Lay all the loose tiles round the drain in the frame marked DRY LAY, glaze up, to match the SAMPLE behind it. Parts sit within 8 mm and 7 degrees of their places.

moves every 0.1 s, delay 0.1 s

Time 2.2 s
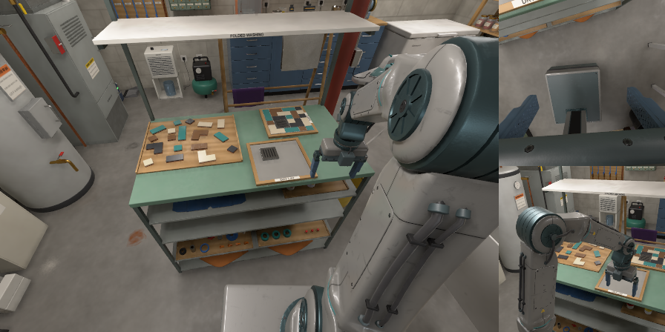C546 R568621361500600500600500498110e547518288

hold
B500500502
B500500508
B500500518
B500500528
R499500500 B500500536
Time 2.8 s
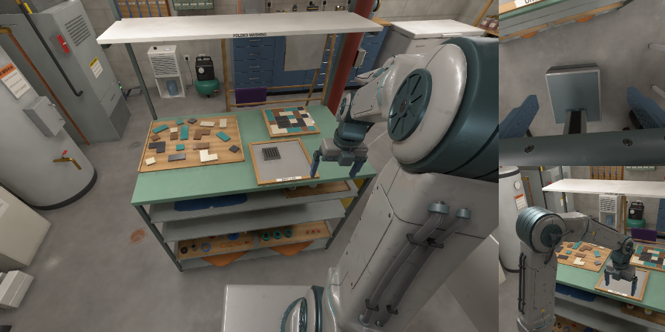C546 R568621361500600500600500498110e547518288

B500500543
B500500550
B500500557
R499500500 B500500563
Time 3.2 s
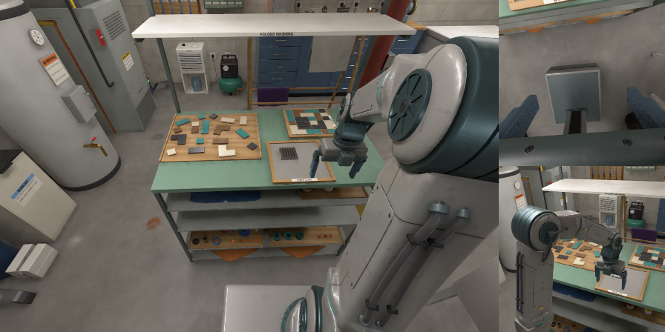C546 R568621361500600500600500498110e547518288

B500500569
B500500574
B500500579
B500500582
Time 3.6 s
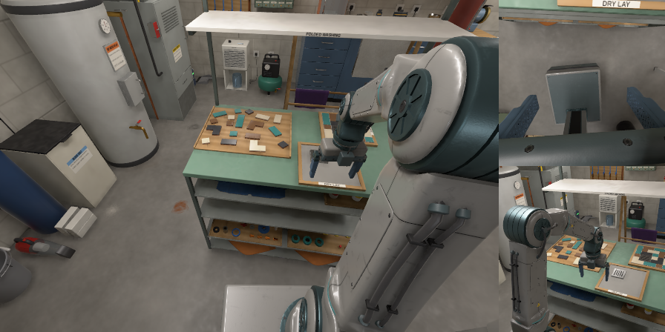C546 R568621361500600500600500498110e547518288

B500500584
B500500586
B500500587
B500500587
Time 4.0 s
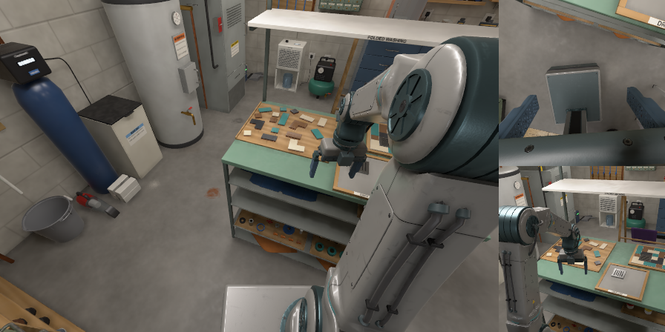C546 R568621361500600500600500498110e547518288

B500500585
B500500582
B500500579
B500500576
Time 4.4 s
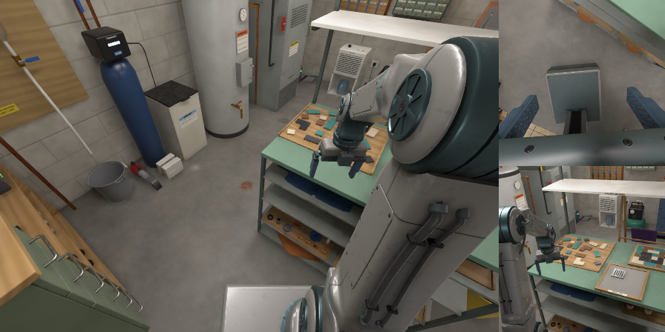C546 R568621361500600500600500498110e547518288

B500500571
B500500565
B500500558
B500500552
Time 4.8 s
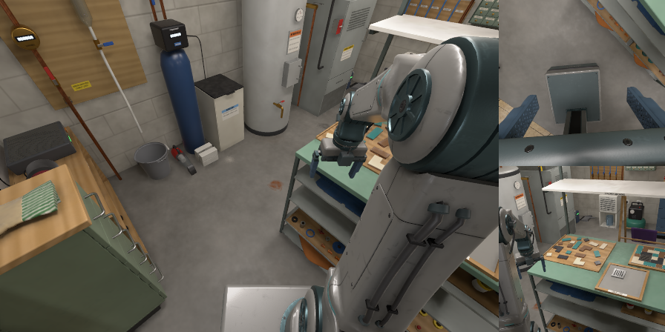C546 R568621361500600500600500498110e547518288

B500500545
B500500537
R501500500 B500500528
B500500519
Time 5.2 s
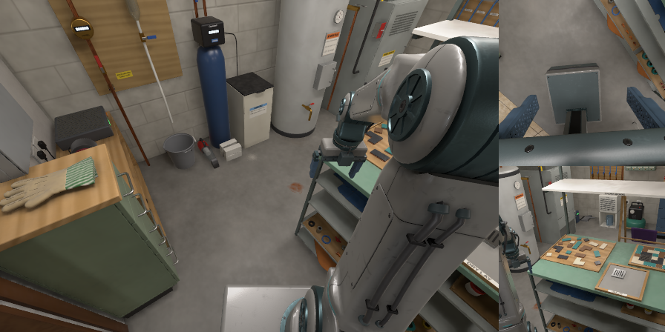C546 R568621361500600500600500498110e547518288

B500500510
R501500500 B503500503
B512500500
B526500499
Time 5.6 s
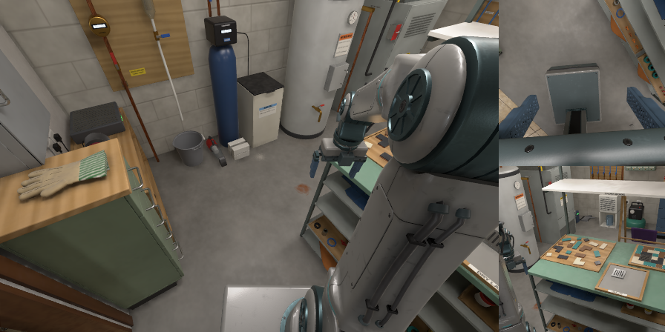C546 R568621361500600500600500498110e547518288

B541500500
B552500500
B559500500
B562500500
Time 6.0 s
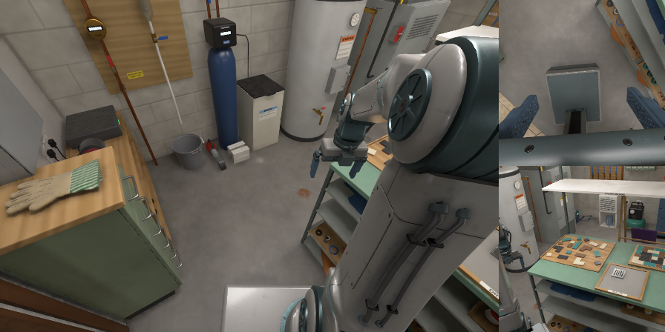C546 R568621361500600500600500498110e547518288

B561500500
B555500500
B546500500
B534500500
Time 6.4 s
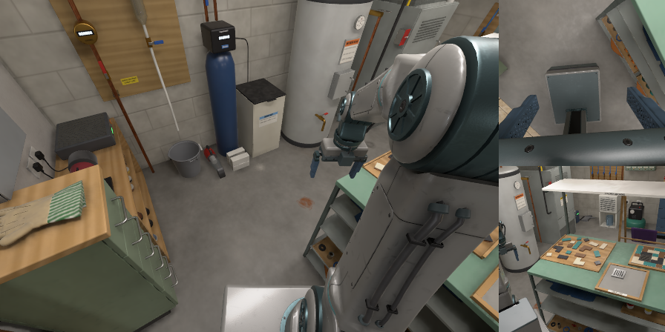C546 R568621361500600500600500498110e547518287

B520500500
B507500498
B502500493
B505500483
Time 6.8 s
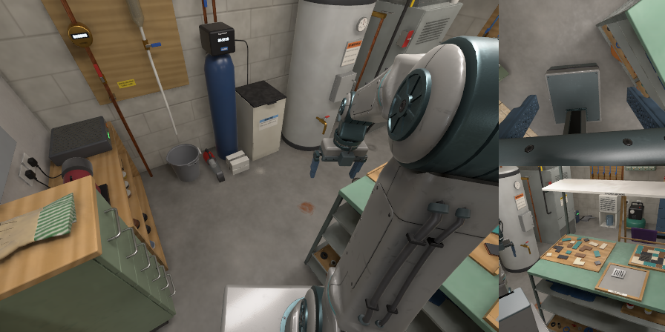C546 R568621361500600499600500498110e547518288

B509500472
B513499462
R501500499 B516499454
B519499447
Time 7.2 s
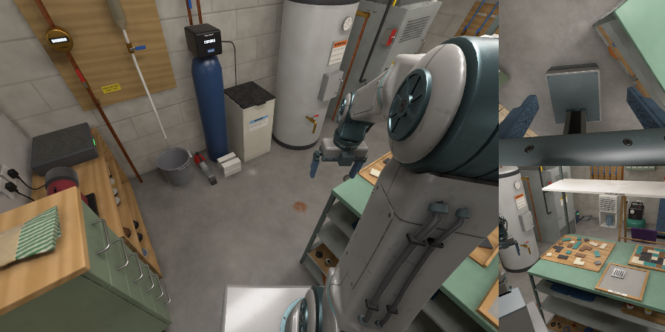C546 R568621361500600500600500498110e547518288

R501500501 B522499441
B524499434
B526498428
B528498422
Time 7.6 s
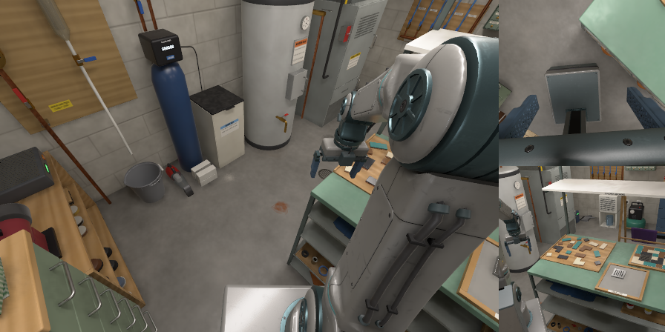C546 R569621361500600500600500498110e547518288

R501500500 B529498419
B529498418
B530497416
B530497415
